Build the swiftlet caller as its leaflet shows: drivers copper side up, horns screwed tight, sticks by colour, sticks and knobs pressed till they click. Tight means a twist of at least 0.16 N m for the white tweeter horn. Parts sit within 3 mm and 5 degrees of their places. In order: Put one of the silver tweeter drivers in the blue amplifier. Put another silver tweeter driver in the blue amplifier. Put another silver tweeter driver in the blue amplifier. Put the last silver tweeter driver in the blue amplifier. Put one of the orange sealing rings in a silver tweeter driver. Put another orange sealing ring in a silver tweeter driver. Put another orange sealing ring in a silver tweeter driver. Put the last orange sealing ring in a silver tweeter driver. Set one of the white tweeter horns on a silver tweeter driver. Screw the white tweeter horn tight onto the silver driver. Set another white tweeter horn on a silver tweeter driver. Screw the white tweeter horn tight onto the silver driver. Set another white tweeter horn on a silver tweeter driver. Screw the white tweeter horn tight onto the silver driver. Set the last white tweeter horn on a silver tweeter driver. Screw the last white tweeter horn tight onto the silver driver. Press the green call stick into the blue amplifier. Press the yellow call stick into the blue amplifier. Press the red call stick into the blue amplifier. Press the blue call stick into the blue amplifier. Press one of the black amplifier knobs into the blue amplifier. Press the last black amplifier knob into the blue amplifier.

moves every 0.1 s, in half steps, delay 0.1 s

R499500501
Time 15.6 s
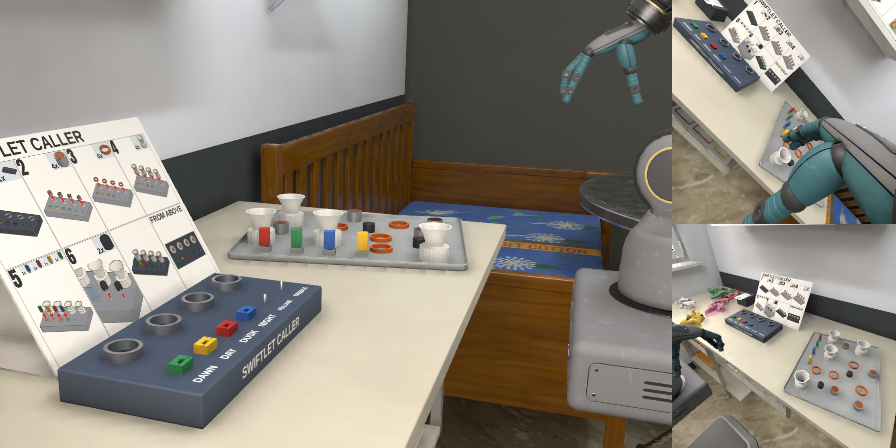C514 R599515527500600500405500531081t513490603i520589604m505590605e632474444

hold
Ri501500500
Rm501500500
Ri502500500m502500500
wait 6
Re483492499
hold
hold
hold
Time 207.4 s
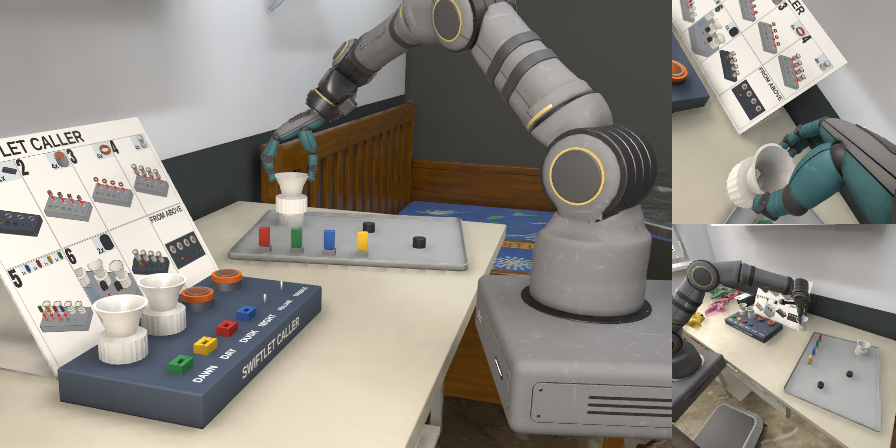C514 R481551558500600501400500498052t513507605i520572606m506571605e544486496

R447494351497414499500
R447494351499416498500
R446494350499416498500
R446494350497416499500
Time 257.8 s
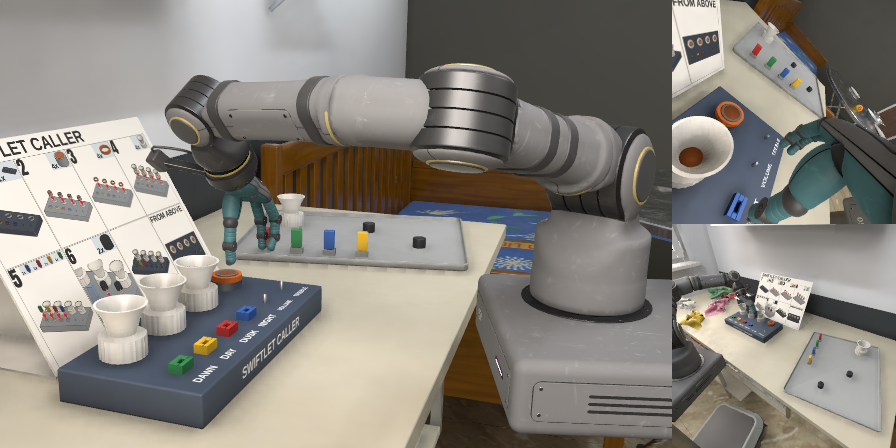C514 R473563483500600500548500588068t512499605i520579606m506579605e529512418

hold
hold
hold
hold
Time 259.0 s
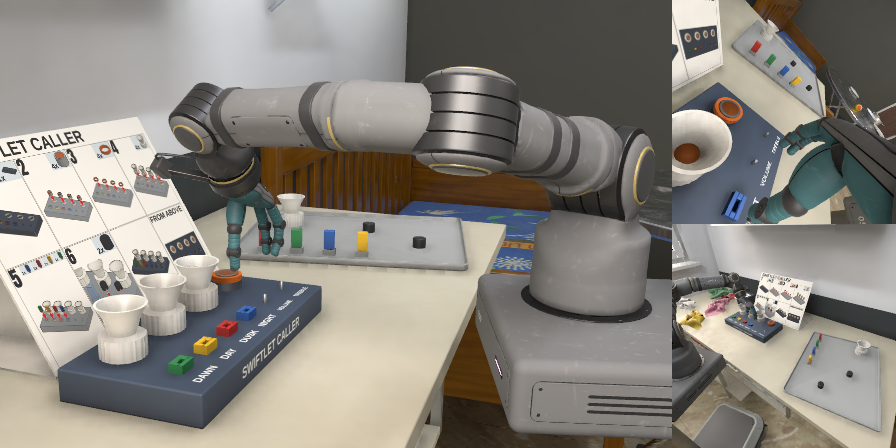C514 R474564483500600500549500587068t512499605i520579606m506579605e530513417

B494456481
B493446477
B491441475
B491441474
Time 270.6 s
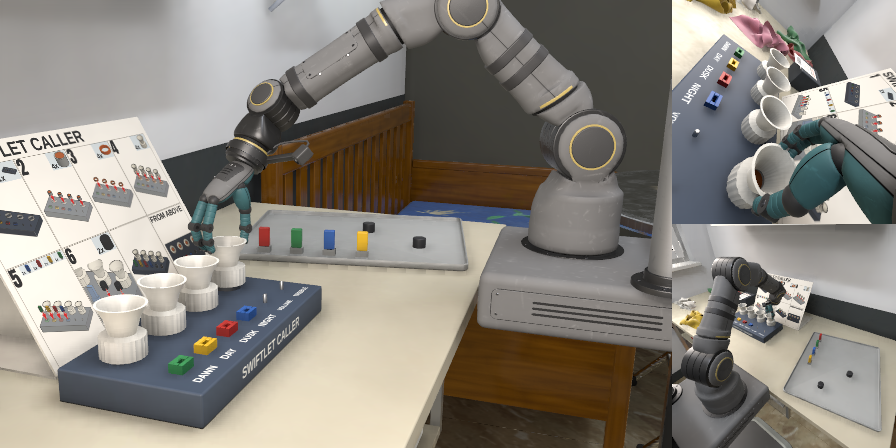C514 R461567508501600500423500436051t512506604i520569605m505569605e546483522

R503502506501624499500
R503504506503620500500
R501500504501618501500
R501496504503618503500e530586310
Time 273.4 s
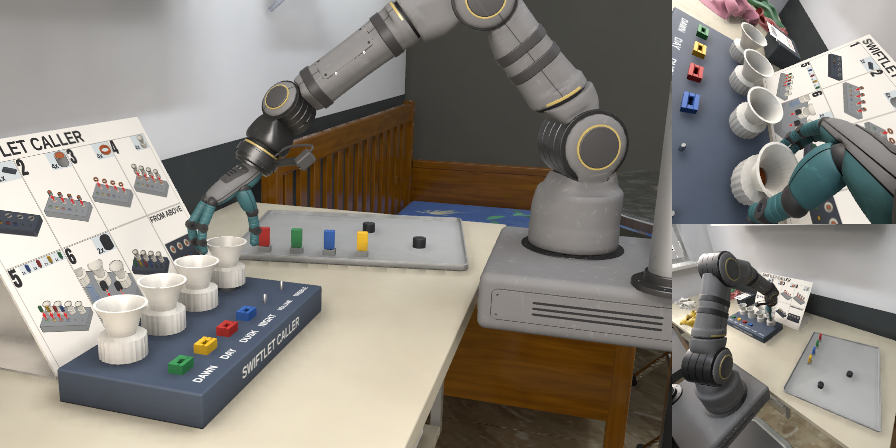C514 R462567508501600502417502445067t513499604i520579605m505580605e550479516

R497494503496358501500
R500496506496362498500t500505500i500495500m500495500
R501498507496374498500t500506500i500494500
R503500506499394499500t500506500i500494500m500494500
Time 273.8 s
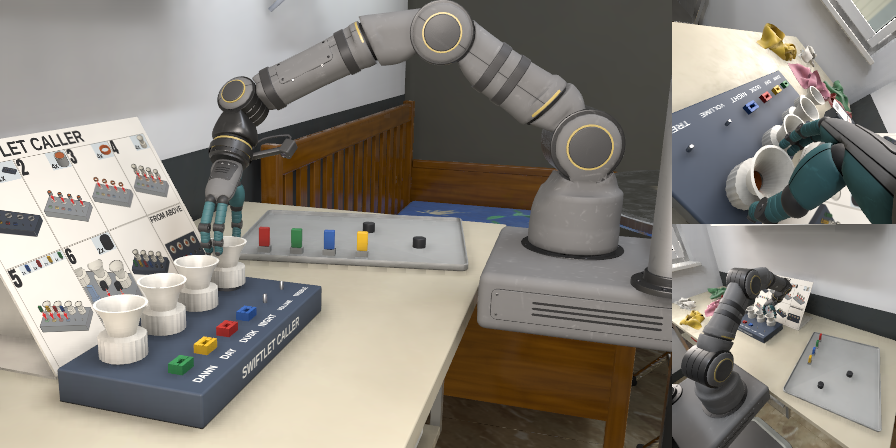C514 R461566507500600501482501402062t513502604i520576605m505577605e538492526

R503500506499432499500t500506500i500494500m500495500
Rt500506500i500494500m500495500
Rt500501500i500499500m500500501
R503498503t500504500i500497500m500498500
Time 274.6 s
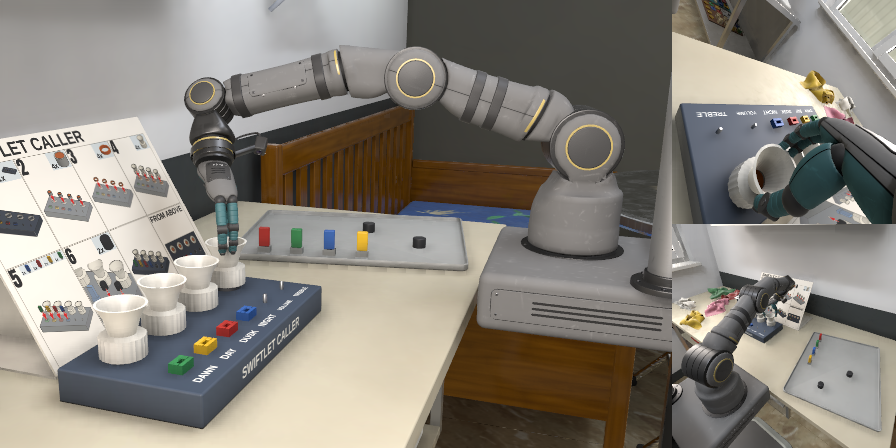C514 R461566508500600500520500402052t512507604i520572605m505573605e530508527

R501498501500556500500
R501498501499592501500m500496500e557390493
R501498501499618501500
R503498503500632500500
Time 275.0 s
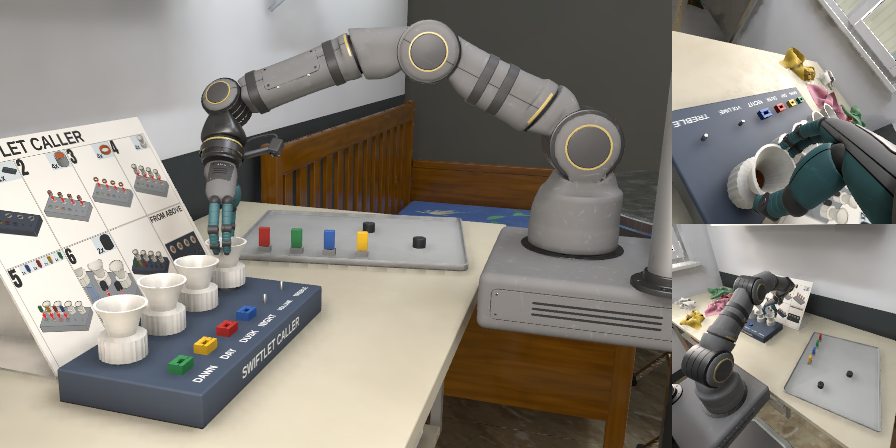C514 R461567508500600500487500401052t512507604i520571605m505571605e534499527

R503498503500638500500
R503498503500638500500
R503500503500638500500
R503502503501632499500t503509500i499495500
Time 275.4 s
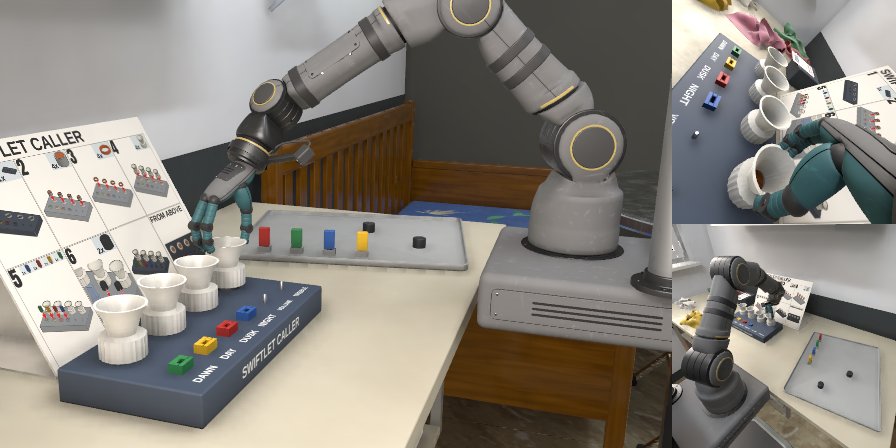C514 R461567508501600500420500439052t512507604i520571605m505571605e546482522

R503502503501626499500
R503502503501622501500e535526336
R500500503503624503500
R497492500504628502500t500504500i499493500
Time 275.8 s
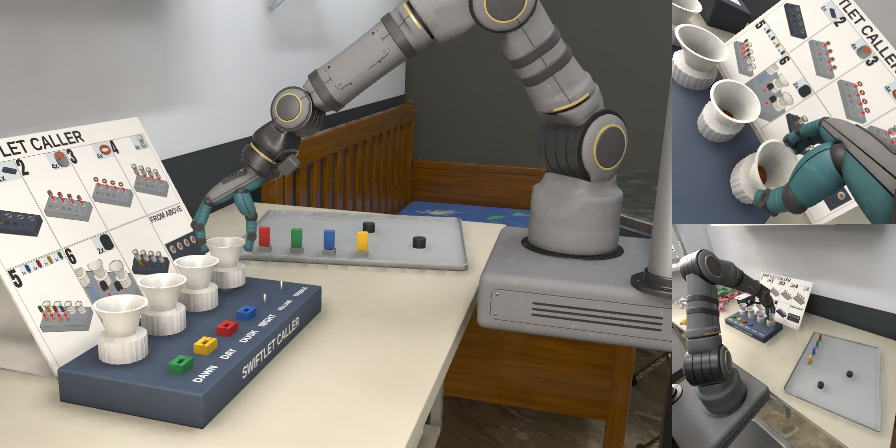C514 R462568508502600498400502509047t514511605i520571605m505570605e553479504

R496486498506632503500t499505500i499491500m500496500
R494484497506636503500t499506499
R496486498506638503500t500509499i499494500
R497488500506636503500t501507500i500497500m500499500
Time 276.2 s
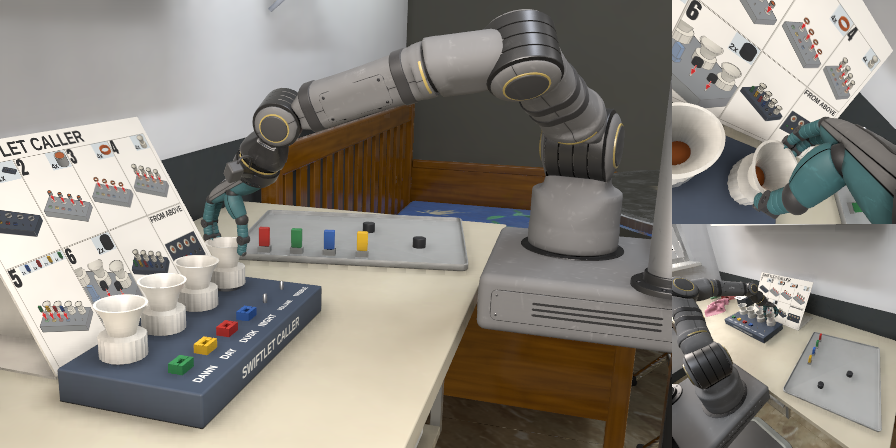C514 R461568508501600498434502575047t512508605i520568606m505567605e555499475

R499490501506626500500t502503500i500499500m500500499
R501490501506602500500t502500501i500501500m500501500
Rt502500500i500502499m500501499
R501496501501512499500t502500500i500502500m500502500
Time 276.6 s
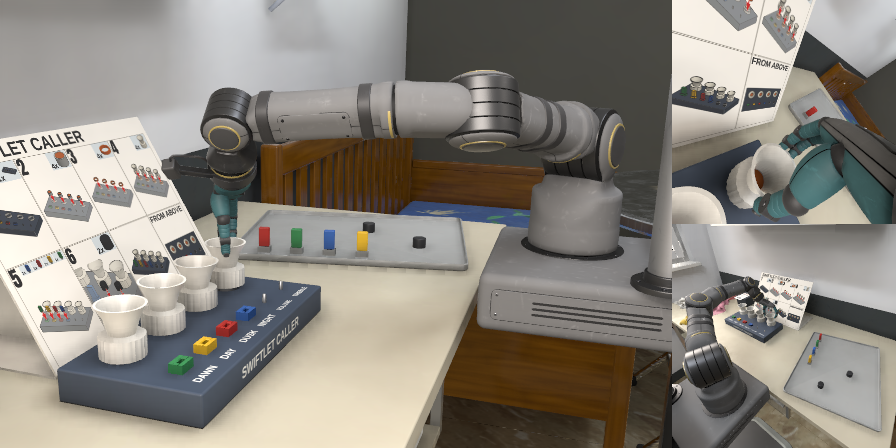C514 R461567508499600500496500600052t511505605i520570606m505569606e545516476

R501498501500462497500t502500500i500502500m500502500e529486475
R501498501499422499500t502496500i500507500m500508500
R501498501499392499500t501494500i500507500m500510500
R503500503500376500500t500495500m500507500
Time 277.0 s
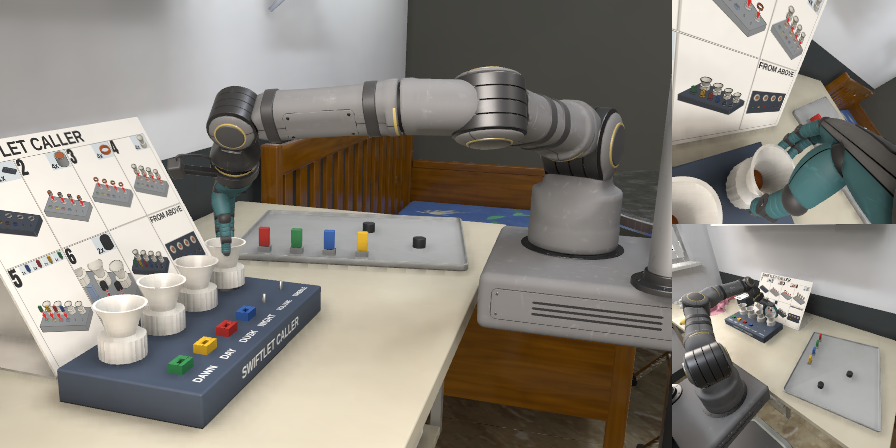C514 R461566508500600500475500597060t513503605i520575606m505574605e547515475

R503502503500368500500t499498500
R503504503500366500500
R503504503500368500500m501499500
R503502500501372501500
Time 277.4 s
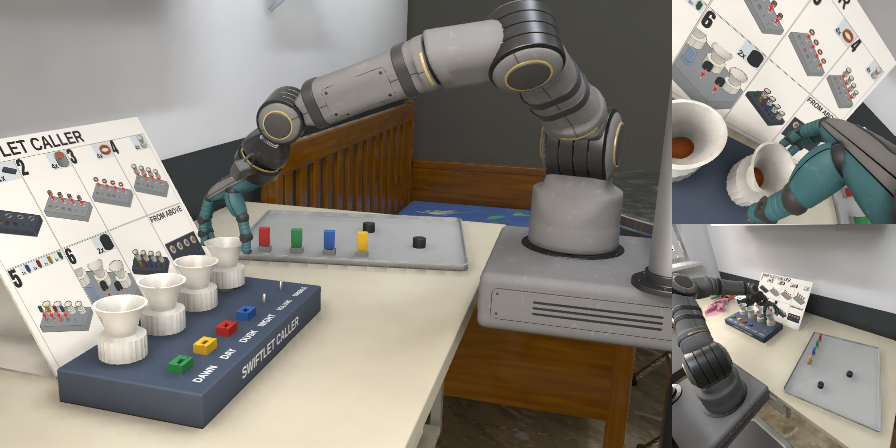C514 R461567508501600499416502554067t513499605i520579606m505579605e556496477

R500494497500376503500e479408685
R497488497498382504500
R496484498498380504500
R496484501496374504500
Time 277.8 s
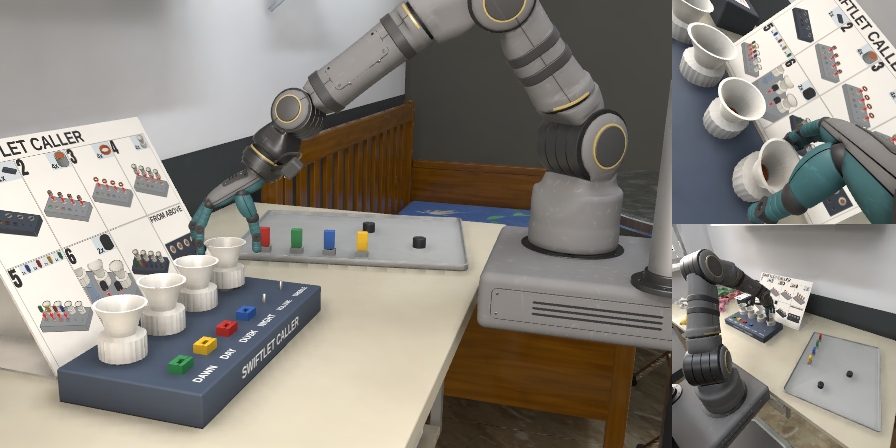C514 R462568508502600501401502487067t513499605i520579606m506578605e553479504

R496488501494366503500
R496492501494362503500e438556569
R497494503496362501500
R500496503497362500500t500499500
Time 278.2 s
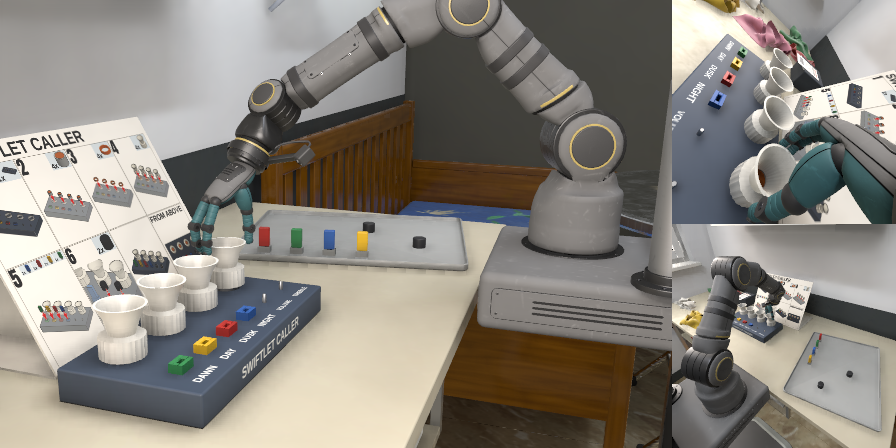C514 R461567508500600501437501422067t513499605i520579606m506578605e546483522

R501498504497370497500t500503500i500496500m500495500
R503500506497382497500
R503500506499412499500i500496500m500495500
R503500506499448499500t500503500i500496500m500495500
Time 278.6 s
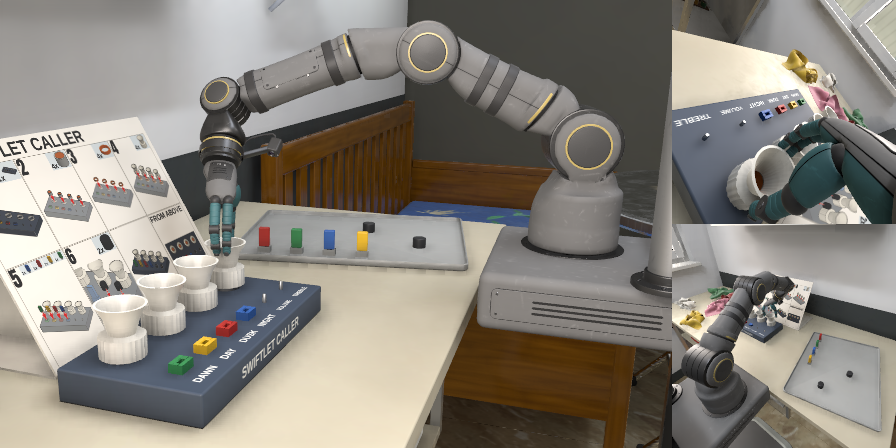C514 R461566508500600500506500400060t513502605i520575606m506574605e534499527

Ri500496500m500495500
Rt500503500i500496500m499500500
Ri500501500m500501500
Rt500503500
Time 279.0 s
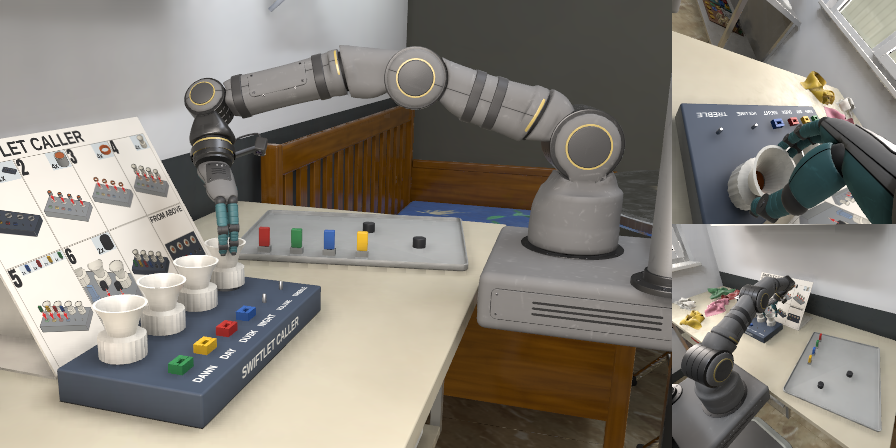C514 R461567508500600500521500402055t513505605i520572606m505572606e530508527

R500498503500508500500
R501498501500536500500t500503500
R501498501500570500500
R501498501500604500500t500501500i500499500m500498500e564384492
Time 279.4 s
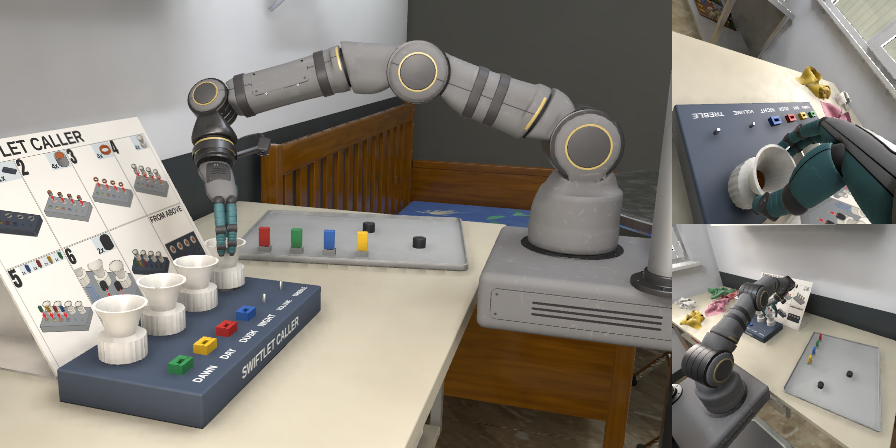C514 R461567508500600500511500401055t513506605i520574606m506574606e530506527

R503498500500624500500t501505500i500497500m500496499
R503498500500634500500t501507500m500496499
R503498503500638500500t501508500i500496500m499496499
R503498503500638500500m499496500
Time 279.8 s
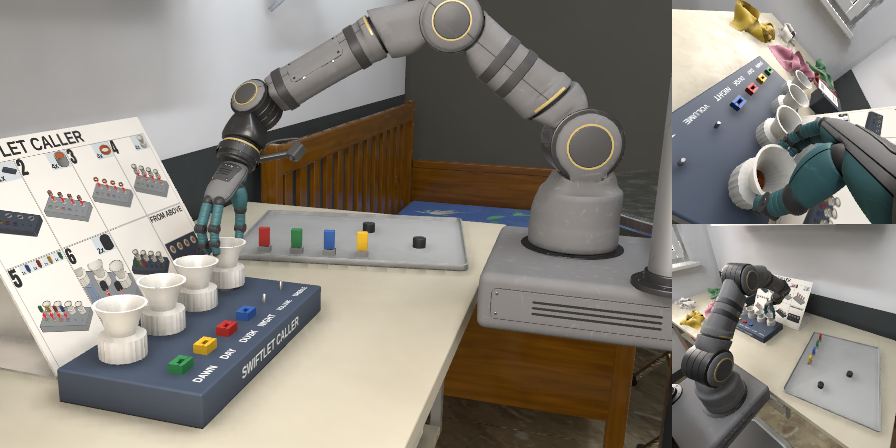C514 R461567508501600500445500417052t512507605i520573606m506572605e541488525

R503500503501636501500i499496500m500495500
R503500503501630501500
R503502503501624501500i499495500m500494499
R501502504501620501500e533538324
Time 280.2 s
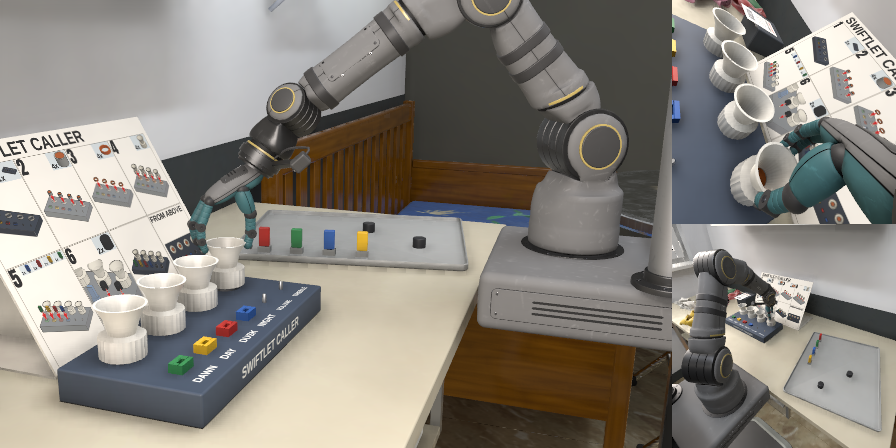C514 R461567508501600500402501479050t513510605i520573605m506572606e551478514

R500498503501622501500t500503499i499494500
R497488500503626503500t499505499i499492499m500494499
R496482496506630503500t499505499i499491500m500495500
R496484496506634503500t499506499
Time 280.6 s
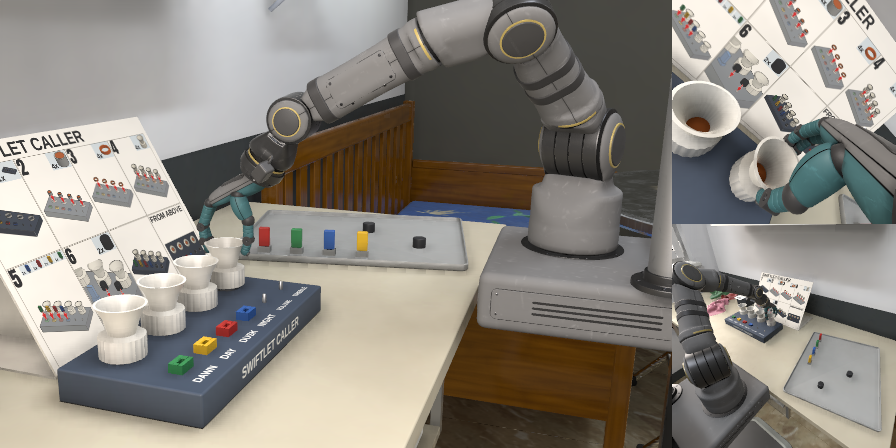C514 R462569509502600498412503548044t513512604i520570605m505567605e555488486

R497484497506636503500t500508499i500495500
R499486499506632503500t501505500i500498500m500499500
R497488500506622500500t502501500i500501499m500500499
R500488503504592499500t502500500i500501499m500501499
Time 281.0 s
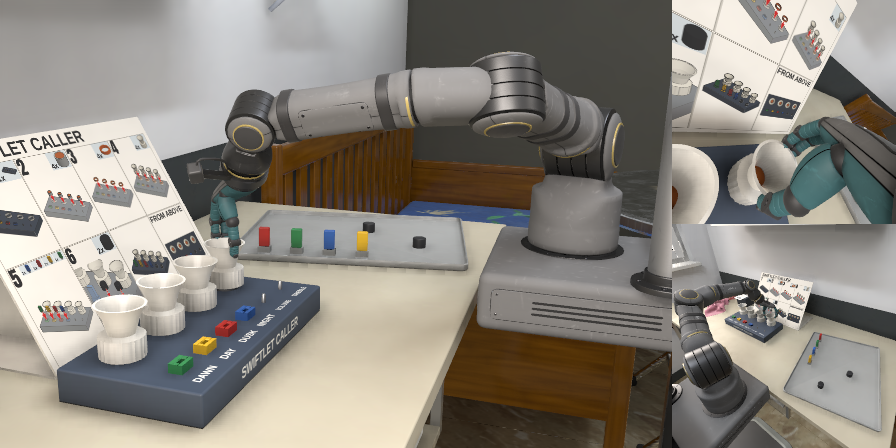C514 R461568508499600499470501595046t510509604i520569606m505567606e551510473

R500492503503546497500t502501500i500502500m500501499
R501494501501494499500t502501500i500502500m500502499
R501496501500448500500t502501500i500503500m500502500e542480466
R501496501500412500500t503495500i500508500m500510500
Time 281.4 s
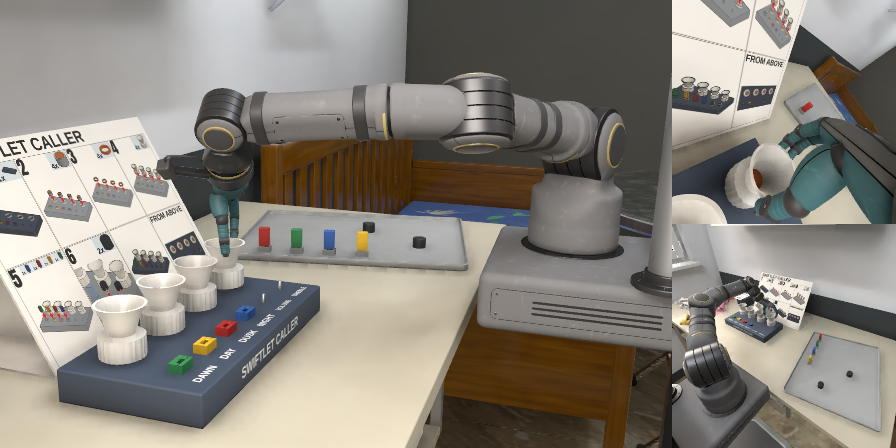C514 R461567508500600500493500600053t511506604i520572605m505570605e543516478

R501498501500388500500t502493500i500506500m500511500
R501500501500374500500t501493500
R503502503500368500500t500497500m500502500
R504504502500368500500t499500500
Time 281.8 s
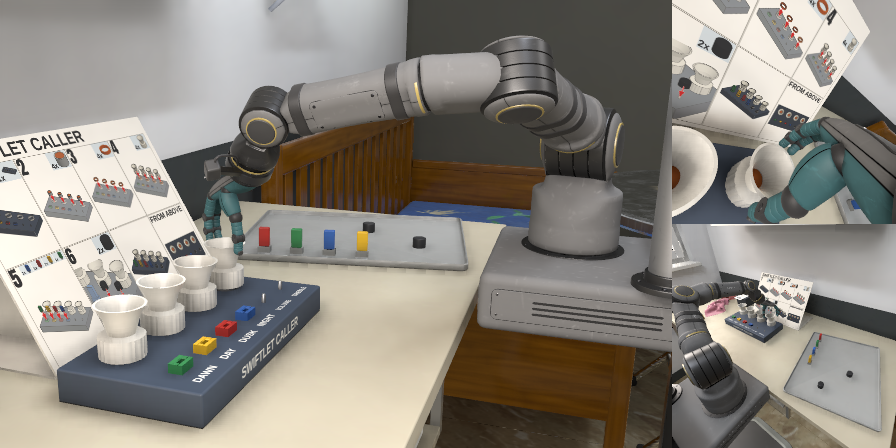C514 R461567508500600499436501577068t513499604i520578605m505580605e554506472

R503504500500370500500t500501500
R501500499501374501500t500501500
R497492497500380503500m500499500
R496484498498382504500e475458669
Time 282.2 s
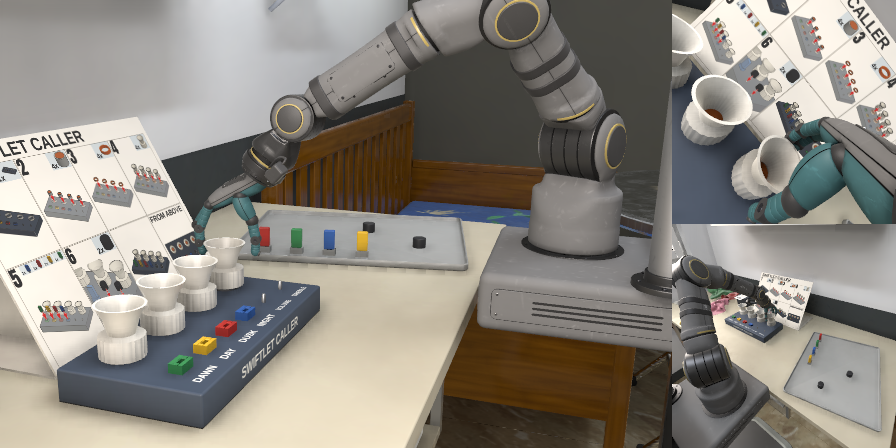C514 R462569508502600500401502514067t513499604i520578605m505579605e554484493

R496482498496378504500e470490641
R494484500496372504500
R494488500494366503500
R496492501496364501500
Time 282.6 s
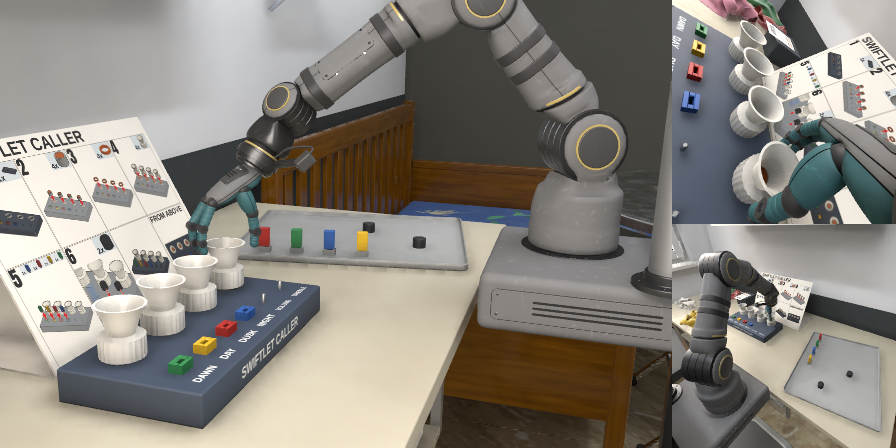C514 R462567508501600502416502446066t513500604i520578605m505579605e550479517

R497496503494364500500
R500498506496364498500t500503500i500496500m500497500
R501500504496374498500t500506500i500494500m500495500
R503500506499388499500t500506500i500494500m500495500
